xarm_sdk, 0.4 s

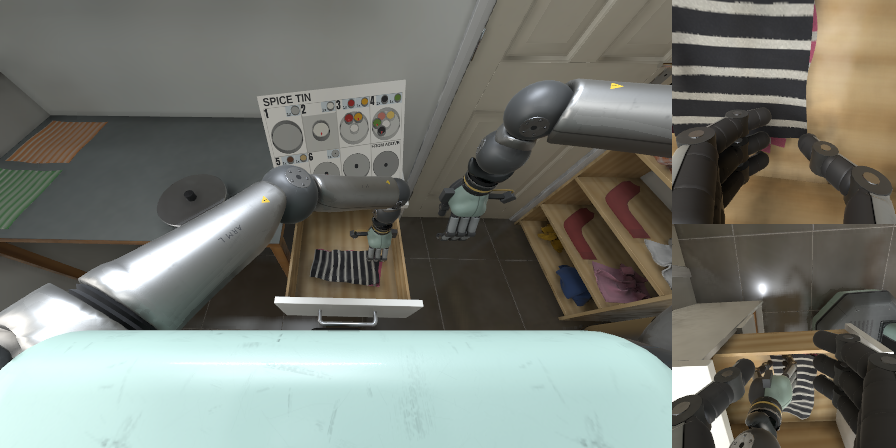R 435 -290 875, 1 0 -100, -100 0 -1, 52, tips 0 -36 144, 23 34 147, 0 34 147, -23 34 147. L 467 -141 632, -8 1 -100, 100 -3 -8, 25, tips 0 22 145, 23 -20 146, 0 -21 146, -23 -20 146. Base. Head 0 58. Camera 124 -3 1373, 53 0 -85, 0 -100 0
right.set_servo_cartesian([435.1, -290.2, 875.5, -179.6, -0.2, -89.7])
right.set_gripper_position(352)
right.move_thumb(0.0, -35.7, 144.5)
right.move_index(23.0, 34.2, 146.6)
right.move_middle(0.0, 34.1, 146.6)
right.move_ring(-23.0, 34.1, 146.5)
left.set_servo_cartesian([467.0, -140.8, 632.1, -175.4, -0.2, 88.4])
left.set_gripper_position(168)
left.move_thumb(0.0, 22.0, 144.7)
left.move_index(23.0, -20.4, 146.5)
left.move_middle(0.0, -20.5, 146.2)
left.move_ring(-23.0, -20.4, 146.5)
base.move(0.0, 0.0, 0.0)
head.move(0.0, 58.0)

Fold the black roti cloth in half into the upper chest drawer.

right.set_gripper_position(356)
right.move_thumb(0.0, -36.2, 144.5)
right.move_index(23.0, 34.0, 146.2)
right.move_middle(0.0, 34.1, 146.2)
right.move_ring(-23.0, 34.8, 146.1)
left.set_servo_cartesian([465.6, -137.7, 618.8, -175.4, -0.1, 88.4])
left.set_gripper_position(167)
left.move_thumb(0.0, 21.7, 145.4)
left.move_index(23.0, -20.7, 146.6)
left.move_middle(0.0, -20.4, 146.2)
left.move_ring(-23.0, -20.7, 146.6)
base.move(0.0, 0.1, 0.0)
head.move(0.1, 58.0)
